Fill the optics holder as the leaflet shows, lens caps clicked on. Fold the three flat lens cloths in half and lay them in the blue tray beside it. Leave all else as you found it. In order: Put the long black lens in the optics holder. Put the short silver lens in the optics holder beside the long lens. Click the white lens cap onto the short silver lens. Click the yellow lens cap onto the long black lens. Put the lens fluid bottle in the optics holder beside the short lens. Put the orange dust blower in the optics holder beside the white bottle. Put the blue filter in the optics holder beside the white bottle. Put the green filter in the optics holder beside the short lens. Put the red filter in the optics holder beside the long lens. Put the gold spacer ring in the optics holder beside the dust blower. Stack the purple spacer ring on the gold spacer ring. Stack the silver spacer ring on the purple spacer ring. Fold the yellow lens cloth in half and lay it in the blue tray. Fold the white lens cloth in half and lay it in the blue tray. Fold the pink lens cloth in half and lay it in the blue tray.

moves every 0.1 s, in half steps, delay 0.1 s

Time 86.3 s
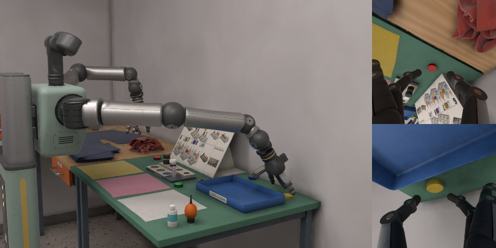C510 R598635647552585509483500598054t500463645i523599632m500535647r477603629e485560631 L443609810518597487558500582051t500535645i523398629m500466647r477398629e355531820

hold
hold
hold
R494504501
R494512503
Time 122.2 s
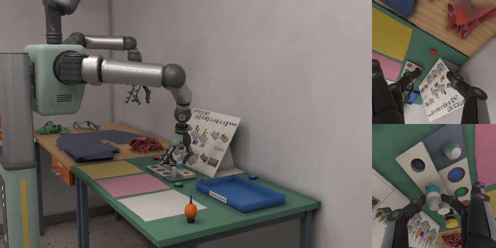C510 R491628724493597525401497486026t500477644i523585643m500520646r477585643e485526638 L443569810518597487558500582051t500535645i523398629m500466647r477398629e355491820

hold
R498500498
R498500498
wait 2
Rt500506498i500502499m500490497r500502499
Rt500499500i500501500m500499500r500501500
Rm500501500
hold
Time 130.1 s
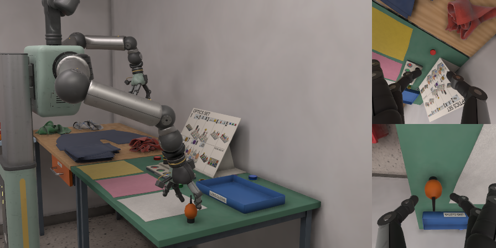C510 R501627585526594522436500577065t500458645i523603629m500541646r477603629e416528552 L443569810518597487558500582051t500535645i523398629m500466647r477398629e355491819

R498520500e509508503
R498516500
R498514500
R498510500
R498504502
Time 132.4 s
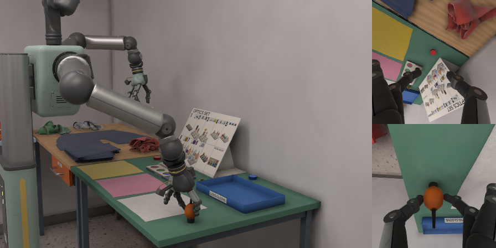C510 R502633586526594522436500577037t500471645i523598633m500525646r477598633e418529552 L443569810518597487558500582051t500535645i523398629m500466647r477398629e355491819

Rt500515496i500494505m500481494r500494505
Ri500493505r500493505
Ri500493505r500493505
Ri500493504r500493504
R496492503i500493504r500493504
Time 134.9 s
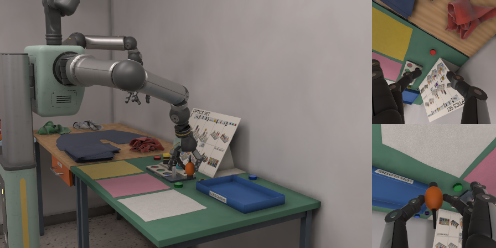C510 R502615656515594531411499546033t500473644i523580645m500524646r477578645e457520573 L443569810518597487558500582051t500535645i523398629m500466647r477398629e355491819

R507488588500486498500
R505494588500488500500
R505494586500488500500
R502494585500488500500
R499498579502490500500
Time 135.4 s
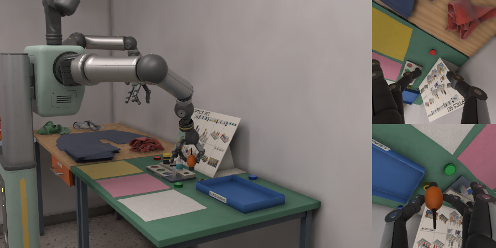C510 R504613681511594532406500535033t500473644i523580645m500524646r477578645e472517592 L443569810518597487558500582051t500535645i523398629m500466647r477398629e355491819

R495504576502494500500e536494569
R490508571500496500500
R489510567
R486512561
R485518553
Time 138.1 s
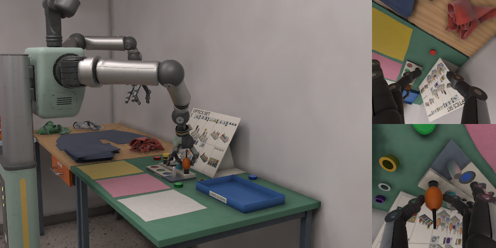C510 R499626710510594533405499531033t500473644i523580645m500524646r477578645e483522620 L443569810518597487558500582051t500535645i523398629m500466647r477398629e355492819

R498506498
R498506498
R498506500
R498506498
R498506498
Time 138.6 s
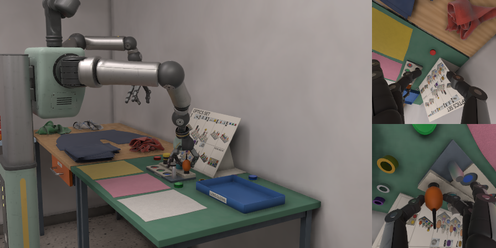C510 R499628710510594532405499531033t500473644i523580645m500524646r477578645e483524620 L443569810518597487558500582051t500535645i523398629m500466647r477398629e355492819

R498506498
R498506498
R498504498
hold
R500500498
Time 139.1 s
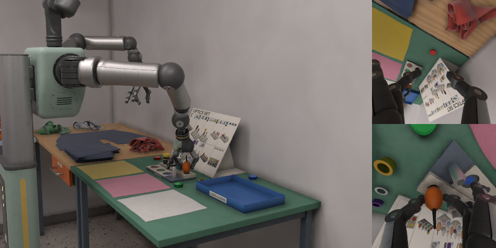C510 R499630710510594533405499531033t500473644i523580645m500524646r477578645e483524620 L443569810518597487558500582051t500535645i523398629m500466647r477398629e355492819

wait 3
Rt500506499m500491498
Rt500499500m500499500
Rm500501500
hold
Rt500500499m500500499
Rt500499500m500500499
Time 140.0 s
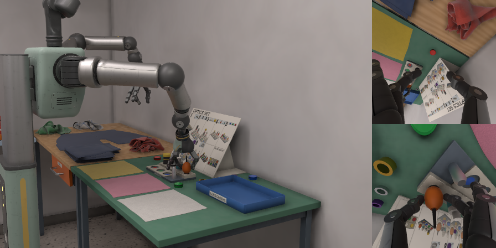C510 R499630710510594533405499531038t500471645i523580645m500527646r477578645e483525620 L443569810518597487558500582051t500535645i523398629m500466647r477398629e355492819

Rt500495500i500501499m500504500r500502499
Rt500491500i500512493m500509500r500513493
Rt500490500i500514492m500511500r500514492
Rt500493500i500515490m500507500r500514492
Ri500512491r500513491
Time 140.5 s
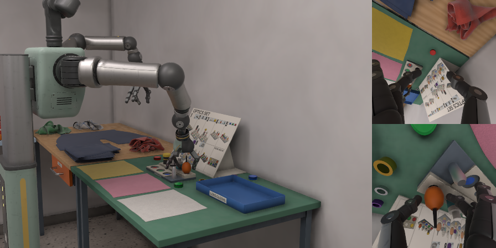C510 R499630710510594533405499531056t500463645i523591638m500536646r477589639e483525620 L443569810518597487558500582051t500535645i523398629m500466647r477398629e355492819

Ri500509493r500510492
Ri500506495
Rr500504496
Rr500503498
Ri500501499
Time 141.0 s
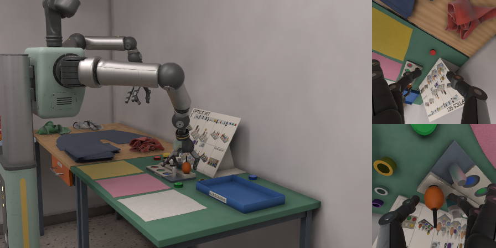C510 R499630710510594533405499531059t500461645i523602630m500538646r477599632e483525620 L443569810518597487558500582051t500535645i523398629m500466647r477398629e355492819

Rr500504496
R498490500t500501500m500499500r500502498
R498474500t500505500i500498502m500493500r500499500
R498462498t500501500i500501500m500499500r500501499
R498458498t500504500i500500501m500495500r500501500
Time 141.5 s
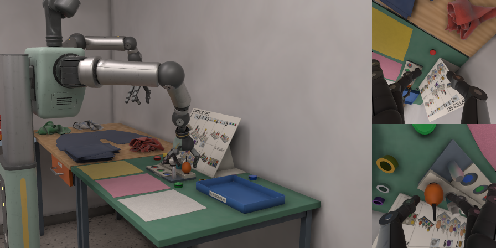C510 R499625710510594533405499531054t500463645i523602630m500534646r477601630e483522619 L443569810518597487558500582051t500535645i523398629m500466647r477398629e355492819

R500458498t500499500i500500499m500502500r500502499
R502456498
R505456491t500499500i500501499
R514454485e496474489
R522454476e493470483
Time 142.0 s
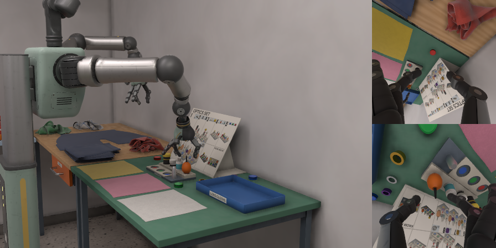C510 R500614708510594533405500531055t500462645i523603629m500536646r477603629e482517616 L443569810518597487558500582051t500535645i523398629m500466647r477398629e355492819

R533452466e491478471
R542450458e489480469
R549452455500502500500
R557454452500508498500
R560452457502514498500
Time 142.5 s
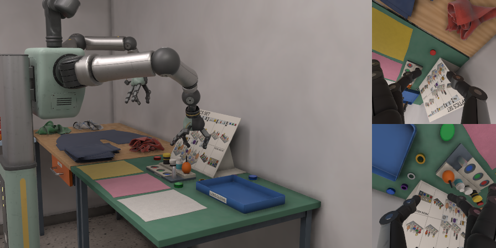C510 R513601697512594532406500534055t500462645i523602629m500536646r477603629e479511607 L443569810518597487558500582051t500535645i523398629m500466647r477398629e355492819

R564456461504518499500
R567460462504522499500
R569462464504526499500
R570464468506530499500
R572464467506530497500e501488506
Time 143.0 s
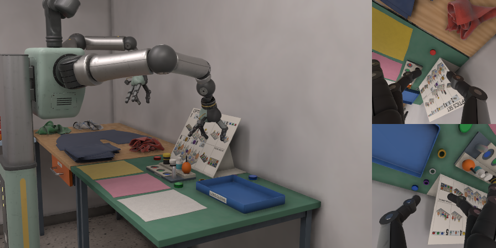C510 R532591688519592533416498553055t500462645i523602629m500536646r477603629e477509602 L443569810518597487558500582051t500535645i523398629m500466647r477398629e355492819

R572464467504530497500
R568464470504530497500
R558470472504526497500
R545476478504520497500
R530484485502514500500
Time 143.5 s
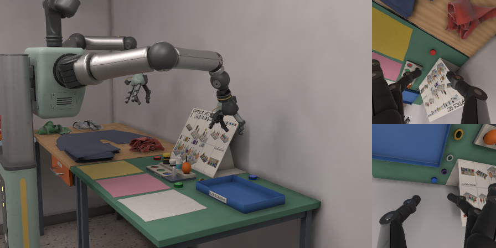C510 R550582680528591531431497572055t500462645i523602629m500536646r477603629e477507604 L443569810518597487558500582051t500535645i523398629m500466647r477398629e355492819

R515490491502508500500
R504494497
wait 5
R496498501
hold
hold
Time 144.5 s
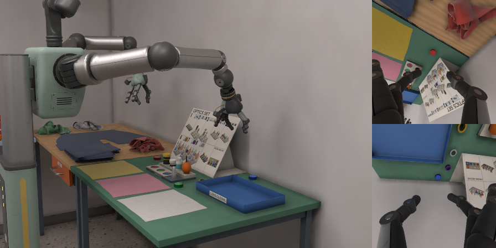C510 R552581680530591531434496575055t500462645i523602629m500536646r477603629e478507605 L443569810518597487558500582051t500535645i523398629m500466647r477398629e355492819

hold
R498502500 L498502498
R498510500e504510510 L498510498e508512499
R498522498e503524508 L498524498e508526499
R498534498e503536508 L498536500e508536499
R498546498e503542508 L498546500e506542499
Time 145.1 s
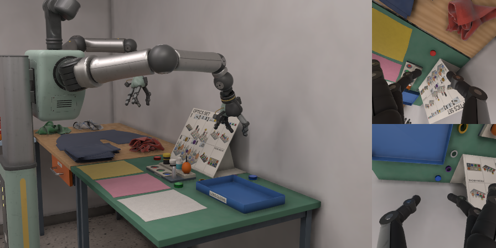C510 R552586680529591531434496575055t500462645i523602629m500536646r477603629e478511605 L443574810518597487558500582051t500535645i523398629m500466647r477398629e355497819

R498550498e503546508 L498550498e506548501
R498540500e503542508 L498542498e506544501
R498536500e503540508 L496538499e506540499
R496538499e503542508 L496538499e506540499
R496536499e503542508 L496536501e506540499
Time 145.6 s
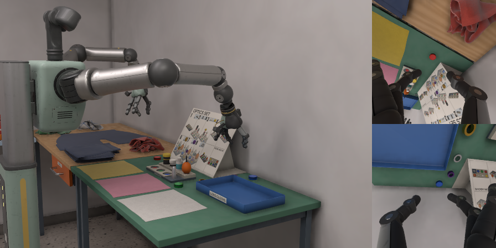C510 R552599680529591531434496575055t500462645i523602629m500536646r477603629e478523605 L443586810518597487558500582051t500535645i523398629m500466647r477398629e355509820

R498536500e503540508 L498536500e508540499
R498538500e503538508 L498538500e508538499
R498534498e503538508 L498536498e508536499
R498534498e503538506 L498534498e506536499
R498532498e503536508 L498532498e506536499
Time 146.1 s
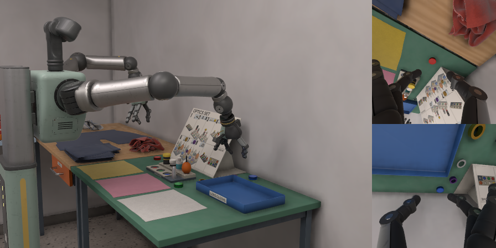C510 R552609680529591531434496575055t500462645i523602629m500536646r477603629e478533605 L443597810518597487558500582051t500535645i523398629m500466647r477398629e355519820

R498532498e503536508 L498532500e506536499
R498534500e503536508 L498534500e506536499
R498532500e503534508 L498532498e506534499
R498526500e501532508 L498526498e506532497
R498514498e501524506 L496516499e505524495
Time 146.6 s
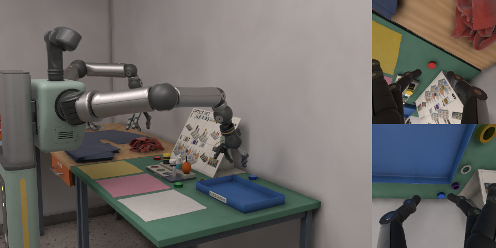C510 R552618680530591531434496575055t500462645i523602629m500536646r477603629e478543605 L443606810518597487558500582051t500535645i523398629m500466647r477398629e355528819

Re501508506
hold
R496498501 L498498500
hold
hold
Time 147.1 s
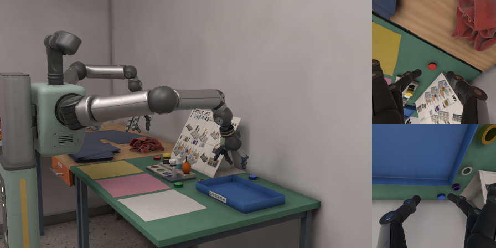C510 R552619680530591531434496575055t500462645i523602629m500536646r477603629e477544605 L443606810518597487558500582051t500535645i523398629m500466647r477398629e355529819

R519508515
R538514530
R547518537
R547520537
R545518535
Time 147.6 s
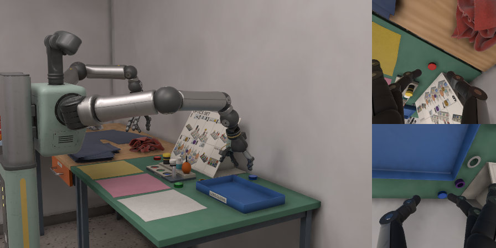C510 R561623687529591531433496574055t500462645i523602629m500536646r477603629e482545618 L443606810518597487558500582051t500535645i523398629m500466647r477398629e355529819

R543518535
R538516534
R534516533
R524514532
R514514532
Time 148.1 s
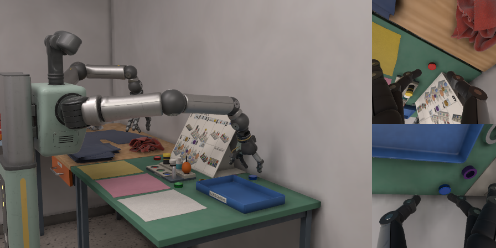C510 R572628697529591531433496574055t500462645i523602629m500536646r477603629e485550638 L443606810518597487558500582051t500535645i523398629m500466647r477398629e355529819

R507512529
R501512528
R499512529
R498512527
R498512527
